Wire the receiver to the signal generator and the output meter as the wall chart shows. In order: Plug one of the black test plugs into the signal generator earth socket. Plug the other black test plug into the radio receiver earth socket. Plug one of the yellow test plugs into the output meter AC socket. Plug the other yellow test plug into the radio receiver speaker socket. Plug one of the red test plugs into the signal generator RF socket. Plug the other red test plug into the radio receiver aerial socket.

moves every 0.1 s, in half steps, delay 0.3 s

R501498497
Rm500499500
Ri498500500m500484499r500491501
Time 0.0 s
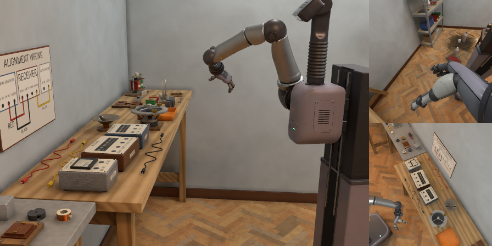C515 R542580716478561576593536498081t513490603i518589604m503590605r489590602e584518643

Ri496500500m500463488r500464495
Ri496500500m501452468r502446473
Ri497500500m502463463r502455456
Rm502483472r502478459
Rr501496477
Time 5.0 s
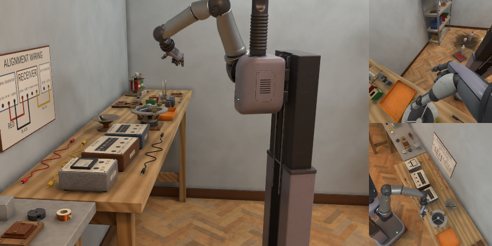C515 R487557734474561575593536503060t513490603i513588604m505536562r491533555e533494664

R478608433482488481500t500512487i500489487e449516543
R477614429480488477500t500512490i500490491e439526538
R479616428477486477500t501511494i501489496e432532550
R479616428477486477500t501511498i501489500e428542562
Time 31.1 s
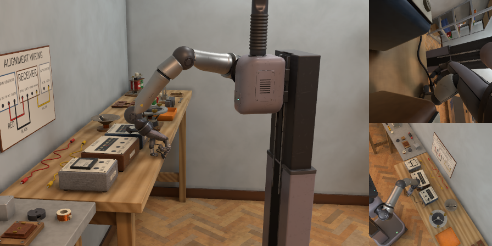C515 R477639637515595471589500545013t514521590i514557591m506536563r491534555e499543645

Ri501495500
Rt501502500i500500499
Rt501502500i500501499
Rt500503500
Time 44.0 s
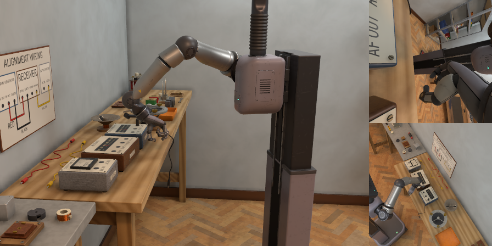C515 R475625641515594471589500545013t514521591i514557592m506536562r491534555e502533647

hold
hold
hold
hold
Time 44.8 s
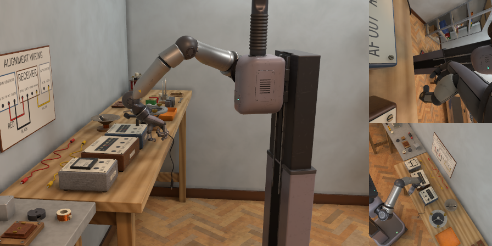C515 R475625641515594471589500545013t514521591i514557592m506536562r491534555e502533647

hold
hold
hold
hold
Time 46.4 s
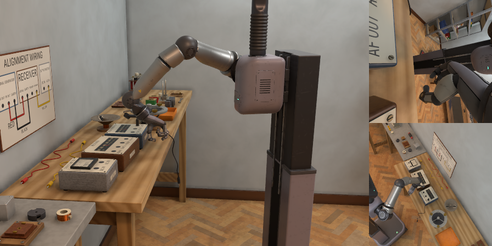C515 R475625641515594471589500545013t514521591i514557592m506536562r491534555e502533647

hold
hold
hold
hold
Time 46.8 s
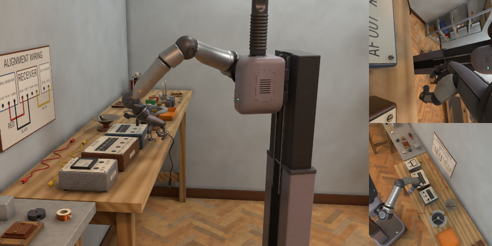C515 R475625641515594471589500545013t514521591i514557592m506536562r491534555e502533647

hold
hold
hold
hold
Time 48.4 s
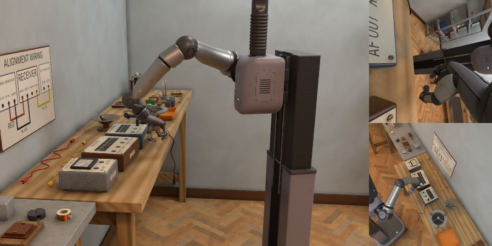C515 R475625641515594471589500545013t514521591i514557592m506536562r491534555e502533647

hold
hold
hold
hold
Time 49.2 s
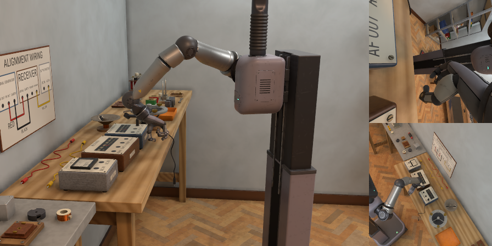C515 R475625641515594471589500545013t514521591i514557592m506536562r491534555e502533647

hold
hold
hold
hold
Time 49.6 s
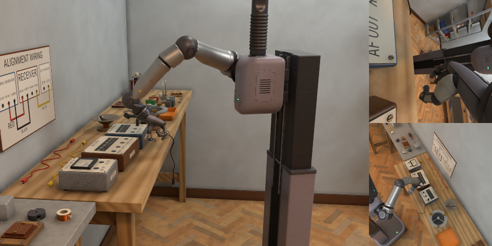C515 R475625641515594471589500545013t514521591i514557592m506536562r491534555e502533647

hold
hold
hold
hold
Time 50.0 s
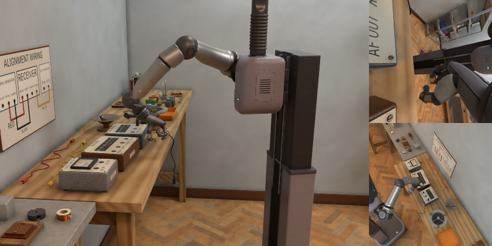C515 R475625641515594471589500545013t514521591i514557592m506536562r491534555e502533647

hold
hold
hold
hold
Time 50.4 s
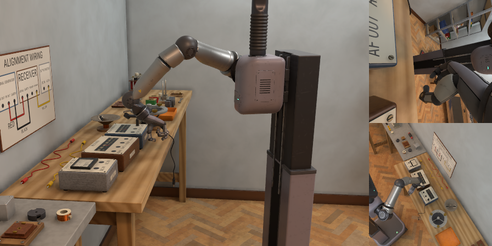C515 R475625641515594471589500545013t514521591i514557592m506536562r491534555e502533647

hold
hold
hold
hold
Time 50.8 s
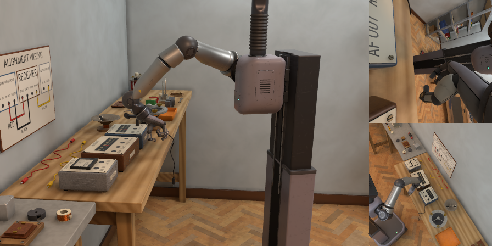C515 R475625641515594471589500545013t514521591i514557592m506536562r491534555e502533647

hold
hold
hold
hold
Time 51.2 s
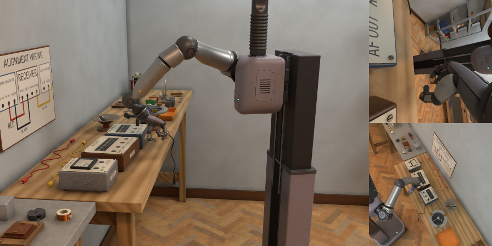C515 R475625641515594471589500545013t514521591i514557592m506536562r491534555e502533647

hold
hold
hold
hold
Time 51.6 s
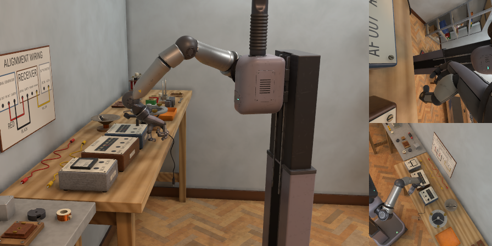C515 R475625641515594471589500545013t514521591i514557592m506536562r491534555e502533647

hold
R502472499501502502500e506478508
R502446499499506503500e511452524
R504428499494524513500e524422532
R508428502488544522500
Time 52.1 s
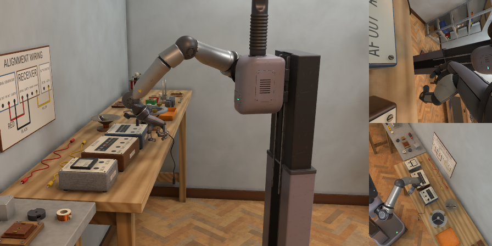C515 R475625641515594471589500545013t514521591i514557592m506536562r491534555e502533647

R511434502485560529500
R511438502482566531500
R510442501481568529500
R507446500478568529500
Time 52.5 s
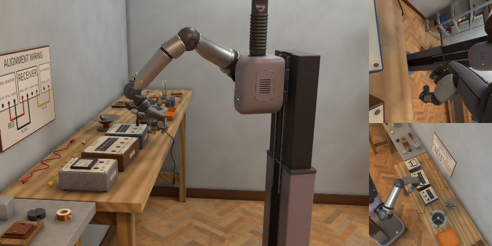C515 R475615641503594466595508531013t514521591i514557592m506536562r491534555e507519652

R507446500476570525500
R507446500474570522500
R507440500470568520500
R509436499468566517500
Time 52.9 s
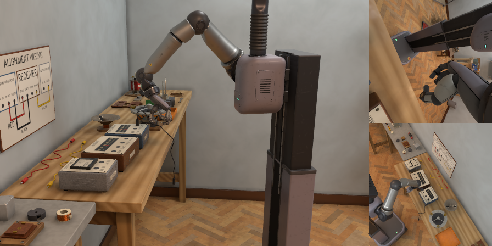C515 R475606641473588461596526492013t514521591i514557592m506536562r491534555e516506659

R506434498468558514500
R506438498472548509500
R503456498482530505500
hold
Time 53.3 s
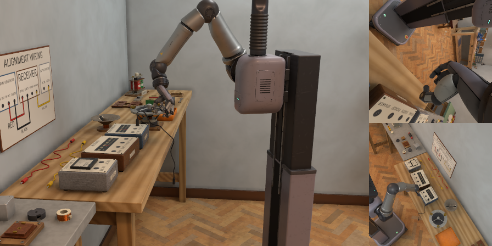C515 R475596641449577462582531452013t514521591i514557592m506536562r491534555e527496668

hold
hold
R501498497500500500500
R502498499
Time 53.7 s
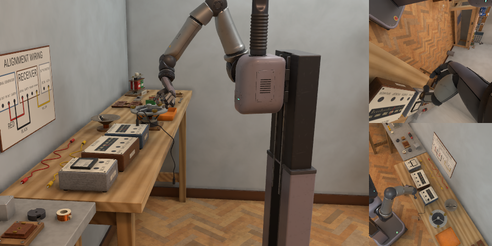C515 R475589641440571464572528436013t514521591i514557592m506536562r491534555e532493672

B499496500
B496484500
B492468501
B488455501
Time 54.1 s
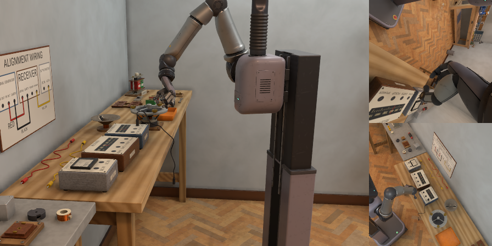C515 R475589641440571464571528436013t514521591i514557592m506536562r491534555e532493673

B487451501
B489456501
B492469501
B496486500
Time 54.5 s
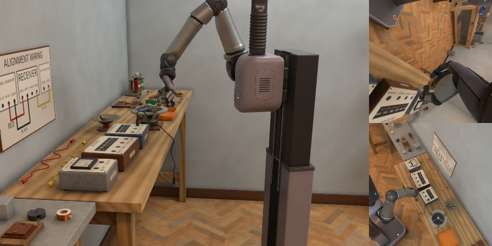C515 R477589655440572464572528436013t514521591i514557592m506536562r491534555e533493689

hold
hold
hold
hold
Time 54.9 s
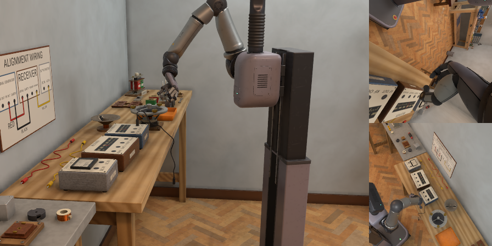C515 R478589667440571463572527436013t514521591i514557592m506536562r491534555e534493697

hold
hold
hold
hold
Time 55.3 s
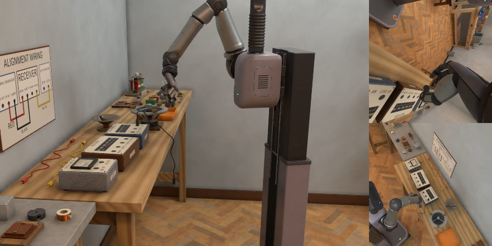C515 R478589666440571464572528436013t514521591i514557592m506536562r491534555e534493697

hold
hold
R514502522496496498500
R530504545489494495500
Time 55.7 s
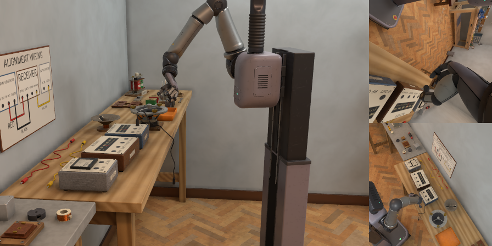C515 R478589666440571464572528436013t514521591i514557592m506536562r491534555e534493697

R549510578479490490500
R562514601470488487500
R568524613464490485500
R569538612460492486500
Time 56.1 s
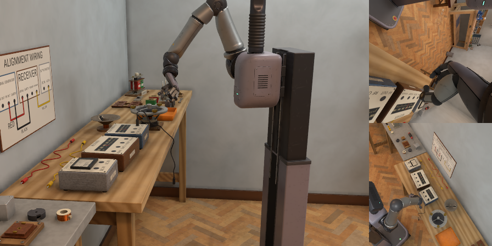C515 R480589670442571460573525437013t514521591i514557592m506536562r491534555e533493703

R563564600457500485500
R554590582455506486500e432594641
R539614558458516487500e428624641
R526630536462524489500e436646636
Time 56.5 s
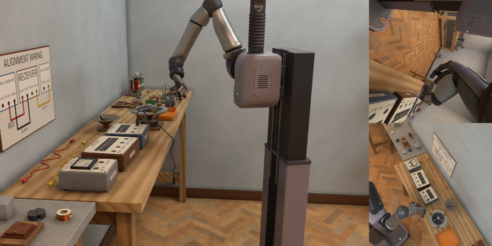C515 R491593687450565443578506438013t514521591i514557592m506536562r491534555e528498722

R518636519468532492500e451658621
R513640508477538494500e475664610
R512640504485544495500
R511640502495548496500
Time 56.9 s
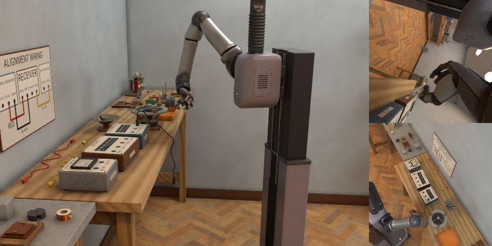C515 R497611697449554433572485432013t514521591i514557592m506536562r491534555e517520744

R511638502505550497500
R508636502514552496500
R508636502523548495500
R508636504527544494500
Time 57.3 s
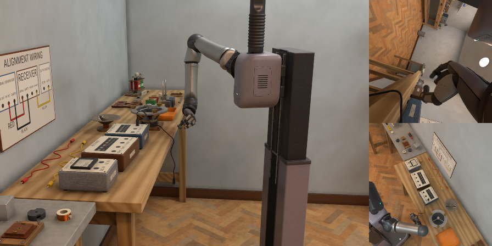C515 R498634698435549442554477419013t514521591i514557592m506536562r491534555e517546759

R507636503532538493500
R506634501533534492500
R503618498527524494500
R502596496519516497500
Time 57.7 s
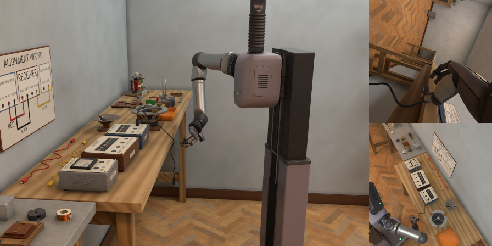C515 R498656699424556467530486406013t514521591i514557592m506536562r491534555e521566762

R499562496
R499534496
hold
hold
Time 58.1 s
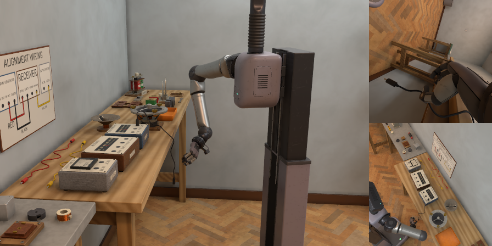C515 R498675700422561486517499401013t514521591i514557592m506536562r491534555e516579755

hold
hold
hold
hold
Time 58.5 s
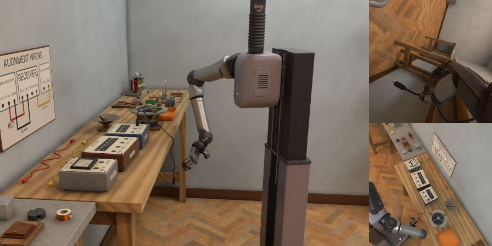C515 R498678699422561487516500401013t514521591i514557592m506536562r491534555e516580754

R499500498
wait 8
R491520508499500498500
R482540517
R474556522497500499500
R476556521497500499500
R481542515497500499500
R491524508
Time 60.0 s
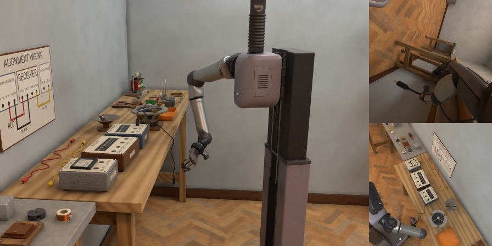C515 R496681701422562487516499401013t514521591i514557592m506536562r491534555e514583751

hold
hold
R499500498
hold
